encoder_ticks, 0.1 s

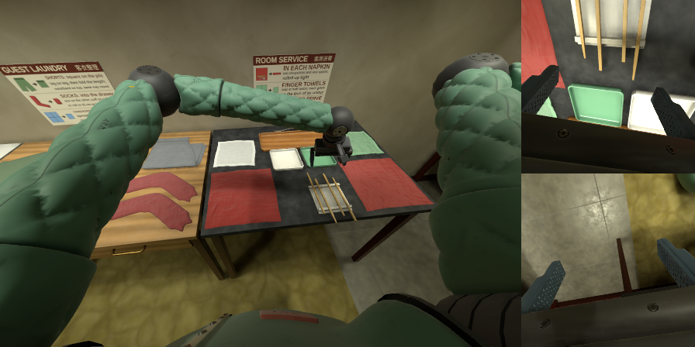R joints 98 31 80 124 82 92 24, 83 -797 1095, 0 0 -100, 0 100 0, 110. L joints 95 -1 -100 99 81 -69 89, 612 -341 966, 16 -20 -97, 24 96 -16, 110. Torso joints 676. Base. Head -7 46. Camera 142 -17 1435, 69 -8 -72, -12 -99 0
3158,2398,2958,3460,2976,3090,2326,110,3127,2038,910,3174,2969,1258,3063,110,676,0,0,2048,1969,2569

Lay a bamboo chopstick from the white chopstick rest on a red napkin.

3156,2398,2965,3461,2980,3087,2326,110,3120,2031,911,3171,3028,1202,3117,110,680,0,0,2048,1968,2569
